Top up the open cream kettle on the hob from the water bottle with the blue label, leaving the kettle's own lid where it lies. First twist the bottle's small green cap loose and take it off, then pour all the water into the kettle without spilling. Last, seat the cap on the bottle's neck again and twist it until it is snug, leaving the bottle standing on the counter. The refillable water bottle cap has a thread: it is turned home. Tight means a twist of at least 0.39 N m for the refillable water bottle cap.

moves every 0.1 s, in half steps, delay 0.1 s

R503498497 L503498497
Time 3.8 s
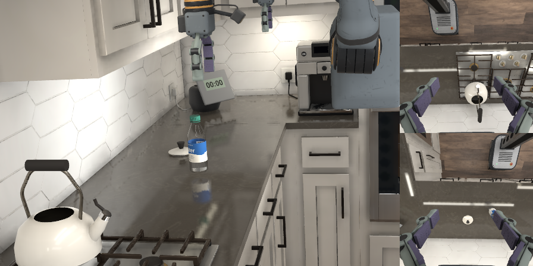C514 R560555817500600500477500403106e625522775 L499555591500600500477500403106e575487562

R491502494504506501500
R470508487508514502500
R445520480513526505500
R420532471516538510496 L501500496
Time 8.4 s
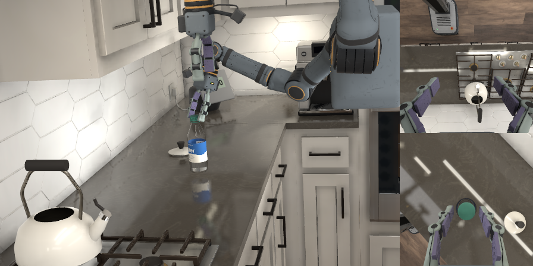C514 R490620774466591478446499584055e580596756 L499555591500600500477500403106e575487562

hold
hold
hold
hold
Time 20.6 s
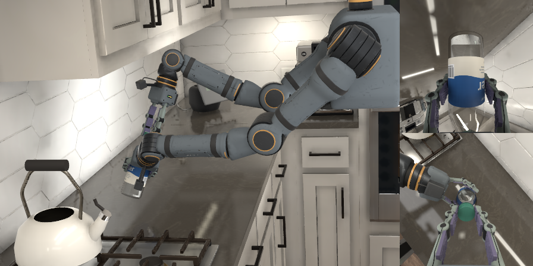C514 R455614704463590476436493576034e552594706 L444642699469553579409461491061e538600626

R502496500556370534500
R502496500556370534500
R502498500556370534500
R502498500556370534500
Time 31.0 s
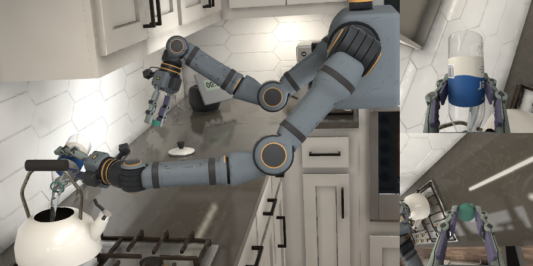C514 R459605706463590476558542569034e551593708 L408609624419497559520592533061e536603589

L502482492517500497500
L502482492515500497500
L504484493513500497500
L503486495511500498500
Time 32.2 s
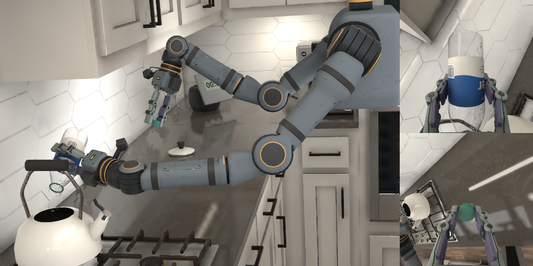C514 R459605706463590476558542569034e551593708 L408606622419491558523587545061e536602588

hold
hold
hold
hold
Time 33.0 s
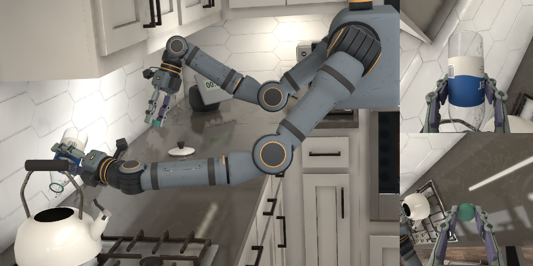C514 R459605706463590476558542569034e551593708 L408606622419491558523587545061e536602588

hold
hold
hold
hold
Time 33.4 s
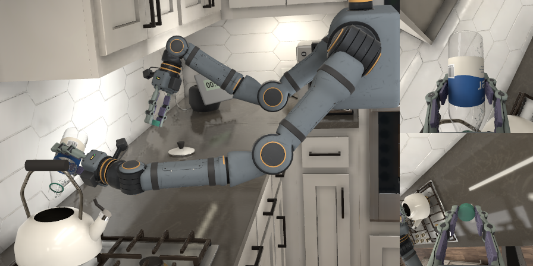C514 R459605706463590476558542569034e551593708 L408606622419491558523587545061e536602588

hold
L506506509487500501500
L507518516472500504500
L509536524455500509500
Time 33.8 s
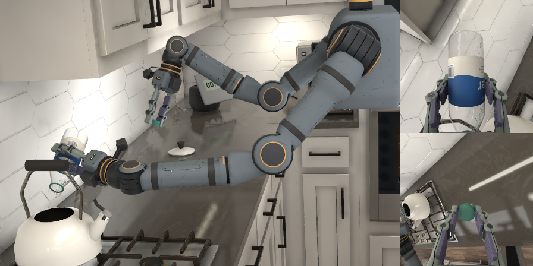C514 R459605706463590476558542569034e551593708 L408607622419492559522588542061e536603589

L511550527442500512500
L511562527429500516500
L510564522419500515500
L507558516413500516500
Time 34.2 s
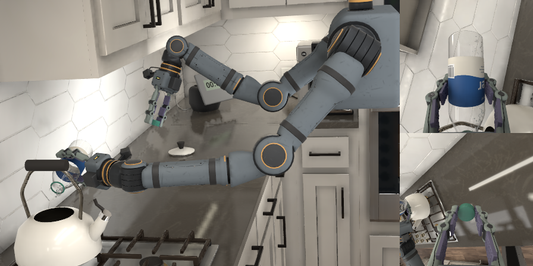C514 R459605706463590476558542569034e551593708 L409614626419504559517597517061e536604590

L505546507412500518500
L505532505415502523500
L508520510424504529500
L518512528440512542500
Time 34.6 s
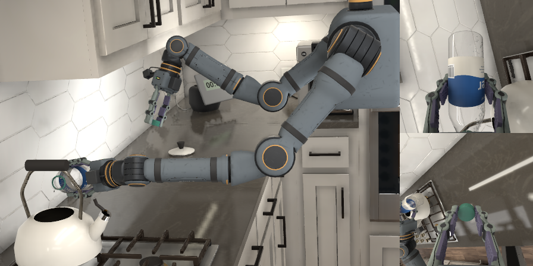C514 R459605706463590476558542569034e551593708 L409623628418523553507595469061e538605592

L526510549458520554500
L535510567466528564500
L539512576465532568500
L544514583457534568500
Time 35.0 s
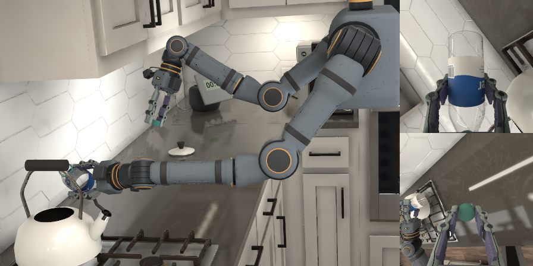C514 R459605706463590476558542569034e551593708 L413625636418514555474577442061e541608597

L547516588449536565500
L548516592442536561500
L549516594438536558500
L549518594435538554500
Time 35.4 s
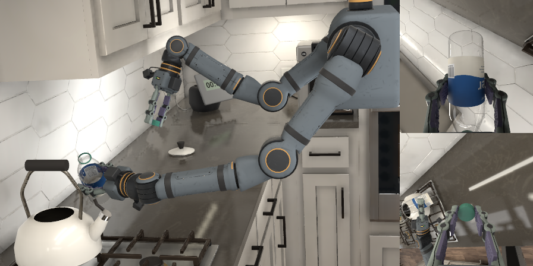C514 R459605706463590476558542569034e551593708 L418628648426504567443549434061e540608600

L551520595432538549500
L553522597429538544500
L552524599428538540500
L555526604427540536500
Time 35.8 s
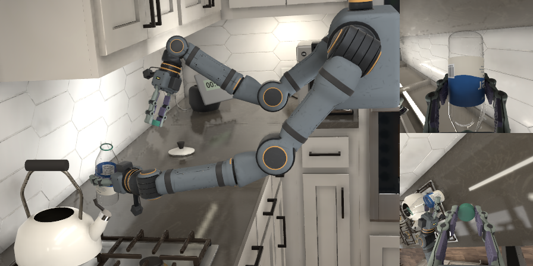C514 R459605706463590476558542569034e551593708 L427633666440514579420499440061e540608608

L559526609426542531500
L561528609429542524500
L559526607437540517500
R502502498 L555524596451536508500
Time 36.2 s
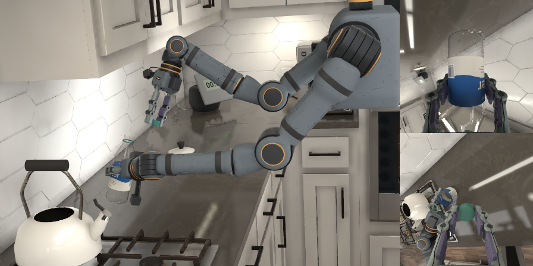C514 R459605707463590476558542569034e551593708 L436637684455538581412466467061e540606618

R498508498 L548518582467532501500
R495516495 L538512563482524498500
R493522492 L529508545491518496500
R494522491 L519504527
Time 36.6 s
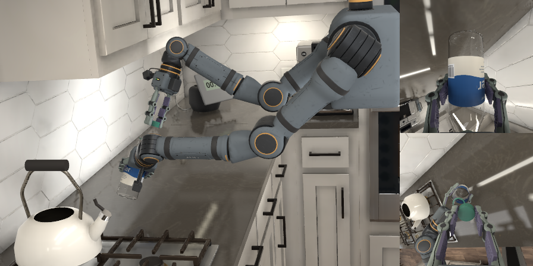C514 R459606706463590476558542569034e551593708 L442641697468552579409460489061e537600625

R495516493 L514500513498506498500
R497510495
hold
R502500498 L504496499
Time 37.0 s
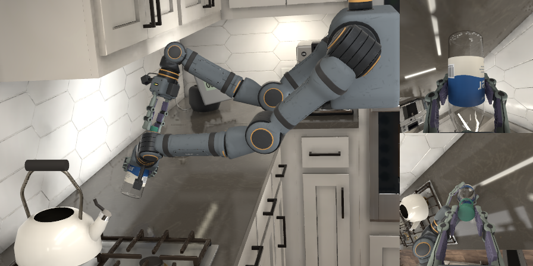C514 R458609706463590476558542569034e551594707 L444642700471554579408461493061e537599626

hold
hold
hold
hold
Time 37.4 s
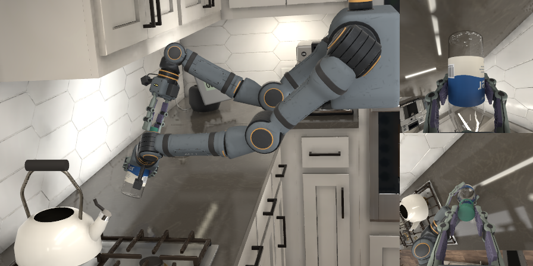C514 R457610705463590476558542569034e551594707 L444642700471554579408461493061e537599626

hold
R503498497 L503498495
hold
hold
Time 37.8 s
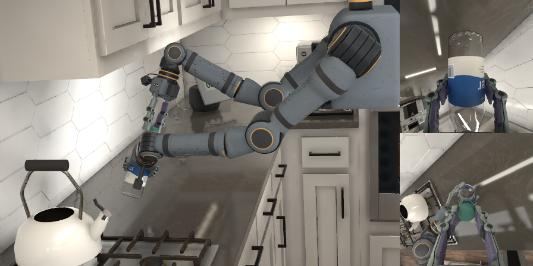C514 R457610705463590476558542569034e551594707 L444642699471554579408461493061e537599626

hold
hold
hold
hold
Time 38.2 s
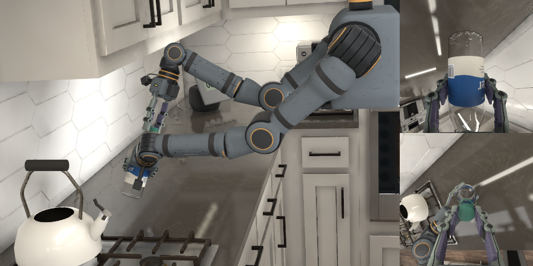C514 R457610705463590476558542569034e551594707 L444642699471554579408461493061e537599626

hold
hold
hold
hold
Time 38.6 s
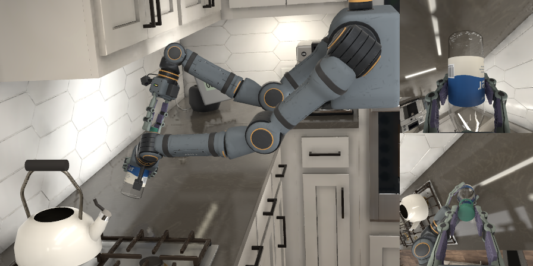C514 R457610705463590476558542569034e551594707 L444642699471554579408461493061e537599626

hold
hold
hold
hold
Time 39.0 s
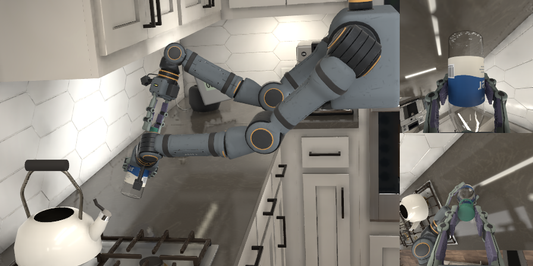C514 R457610705463590476558542569034e551594707 L444642699471554579408461493061e537599626

hold
hold
hold
hold
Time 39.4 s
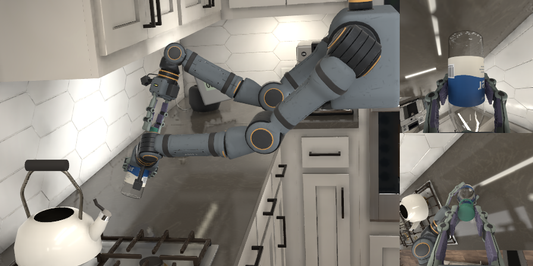C514 R457610705463590476558542569034e551594707 L444642699471554579408461493061e537599626

hold
hold
hold
hold
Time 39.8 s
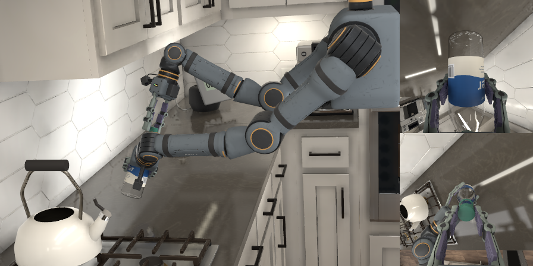C514 R457610705463590476558542569034e551594707 L444642699471554579408461493061e537599626

hold
hold
hold
hold
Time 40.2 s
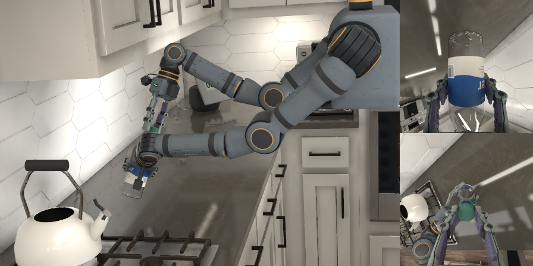C514 R457610705463590476558542569034e551594707 L444642699471554579408461493061e537599626

hold
hold
hold
hold
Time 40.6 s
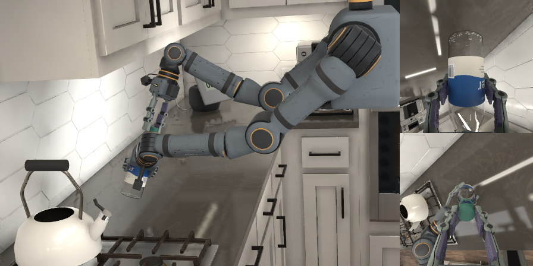C514 R457610705463590476558542569034e551594707 L444642699471554579408461493061e537599626

hold
hold
hold
hold
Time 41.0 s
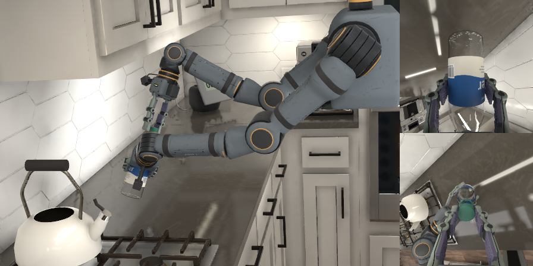C514 R457610705463590476558542569034e551594707 L444642699471554579408461493061e537599626

hold
hold
hold
hold
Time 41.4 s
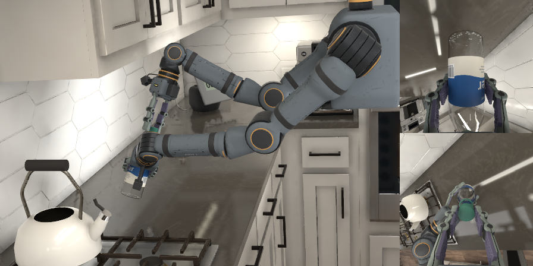C514 R457610705463590476558542569034e551594707 L444642699471554579408461493061e537599626

hold
hold
hold
hold
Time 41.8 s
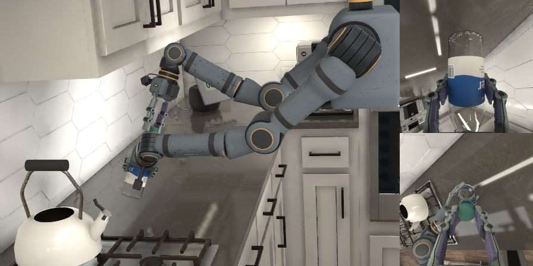C514 R457610705463590476558542569034e551594707 L444642699471554579408461493061e537599626

hold
hold
hold
hold
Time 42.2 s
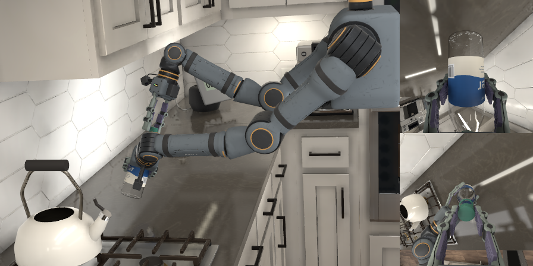C514 R457610705463590476558542569034e551594707 L444642699471554579408461493061e537599626

hold
hold
hold
hold
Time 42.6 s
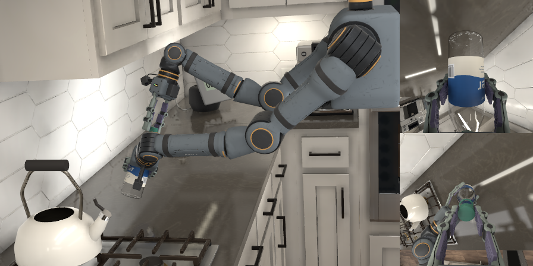C514 R457610705463590476558542569034e551594707 L444642699471554579408461493061e537599626

hold
hold
hold
hold
